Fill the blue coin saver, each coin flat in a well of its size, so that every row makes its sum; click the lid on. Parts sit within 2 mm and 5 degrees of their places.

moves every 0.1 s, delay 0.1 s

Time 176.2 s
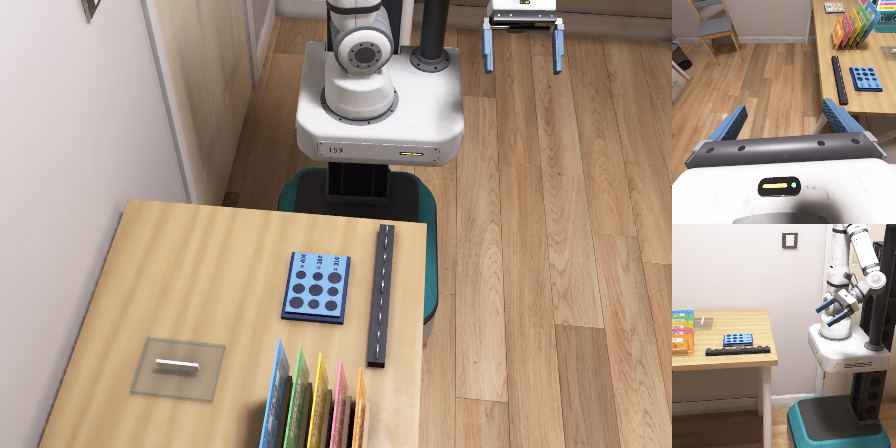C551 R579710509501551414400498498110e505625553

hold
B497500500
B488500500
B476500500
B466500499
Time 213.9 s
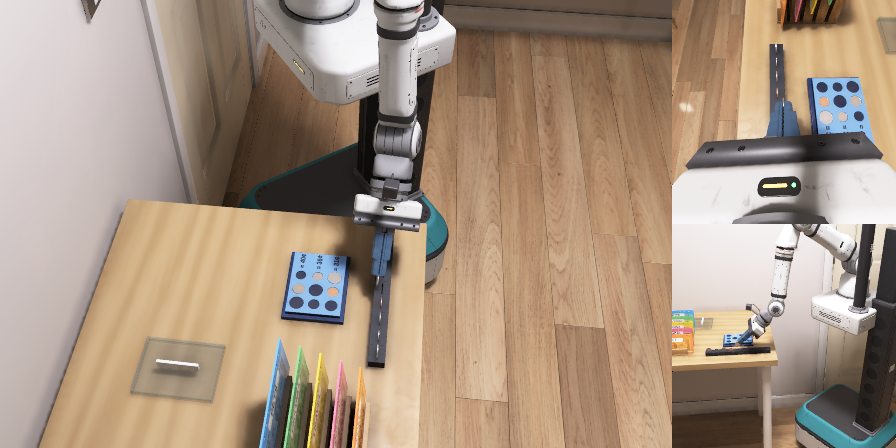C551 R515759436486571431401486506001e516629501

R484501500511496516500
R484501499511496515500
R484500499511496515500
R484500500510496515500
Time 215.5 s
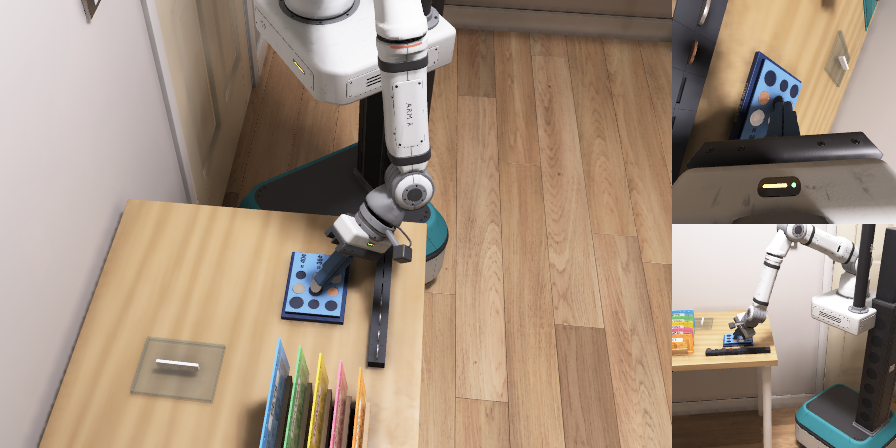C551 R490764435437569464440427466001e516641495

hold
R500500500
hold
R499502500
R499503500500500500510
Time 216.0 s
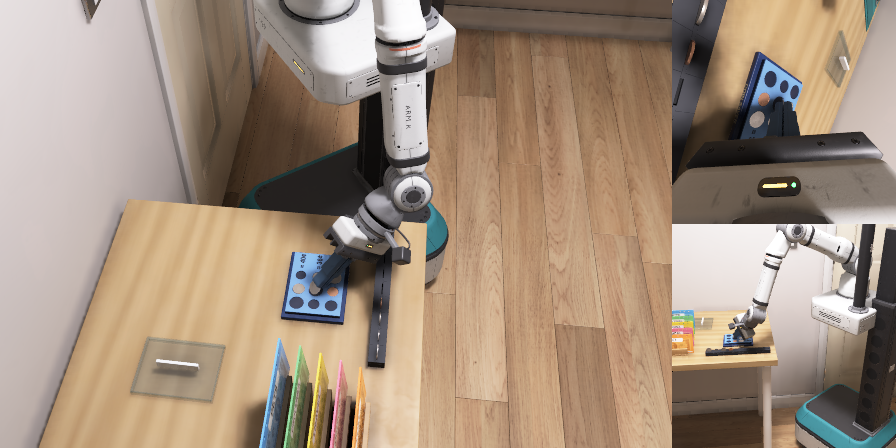C551 R490764435437569464440427466001e516641495

R499503500500500500507
hold
hold
hold
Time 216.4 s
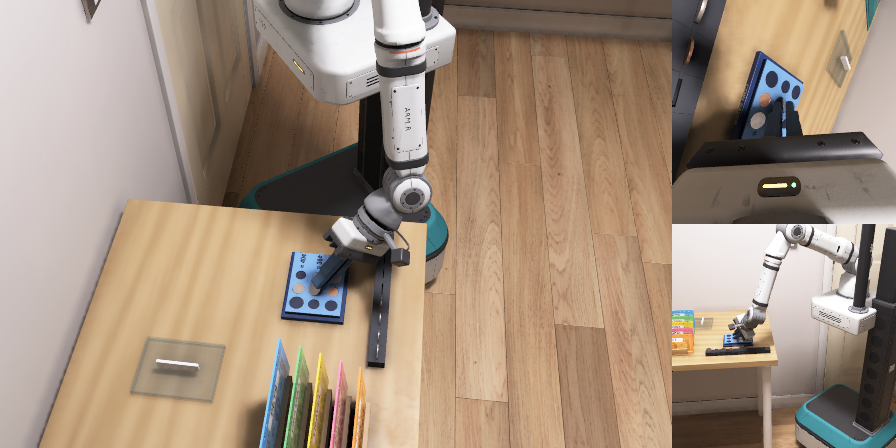C551 R490765435437569464440427466005e516642494

R502501501
R505501503500500500507
R508497505499500499500
R511491505498501497500
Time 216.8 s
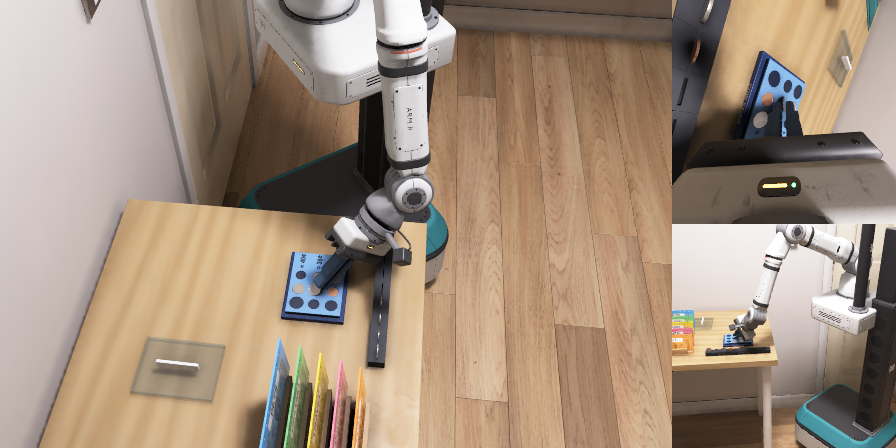C551 R491765435437569464440428466010e516642494

R514486504495502492500
R516486501491503487500
R516491499489504485500
R515496497489504484500
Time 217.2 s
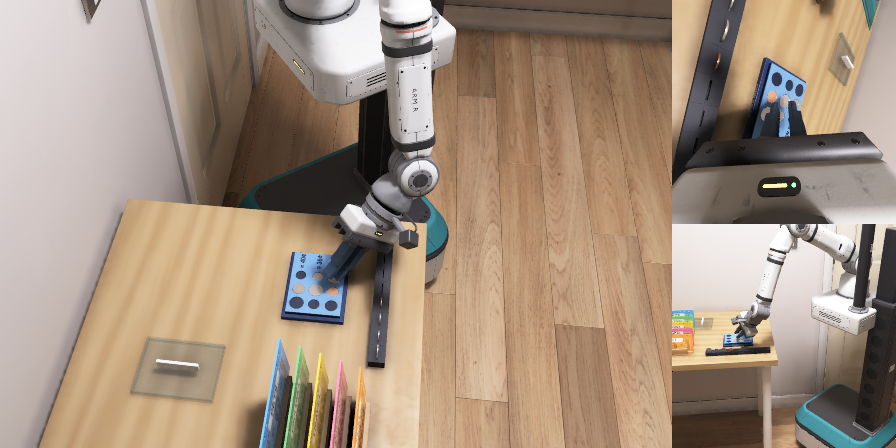C551 R497760437445573459430433474012e517636498

R515499495489503484500
R515499495489503484500
R515499496489504485500
R515500496489504485500
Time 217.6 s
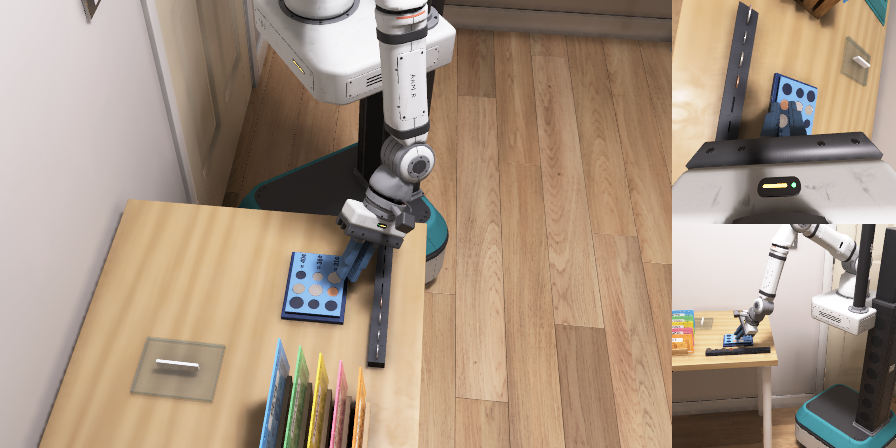C551 R503760435459576450416447487012e516631500

R514500495489504484500
R514500495489503484500
R514499495489504484500
R515500496489504484500
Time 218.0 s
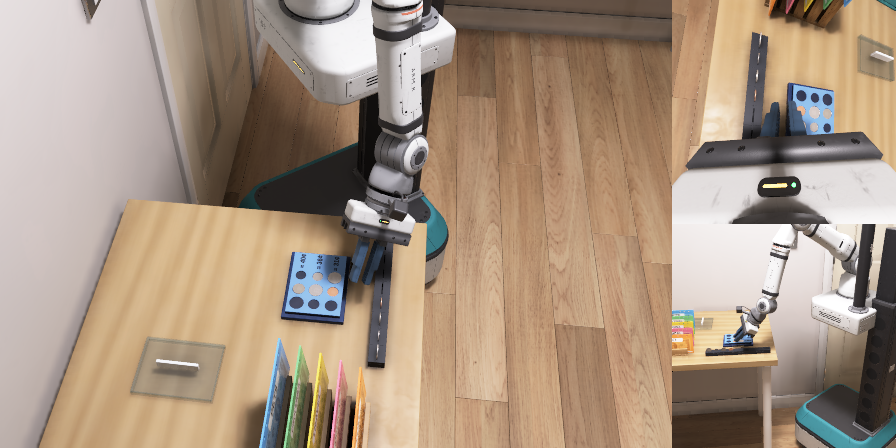C551 R509760433473575440406465498012e515630501

R515500495489504484500
R514502495489503484500
R513505493489504485500
R512510491490504486500
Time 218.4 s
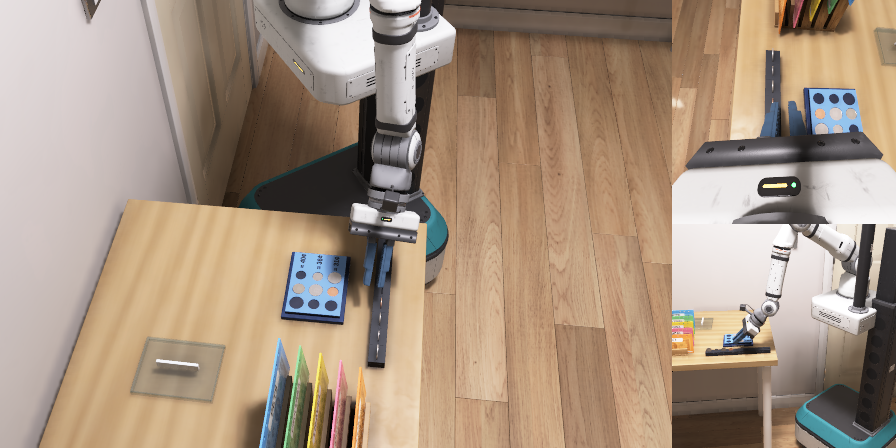C551 R514760431486570430401487506012e515631500

R509514491493502490500
R505514492496501494500
R501509496
hold
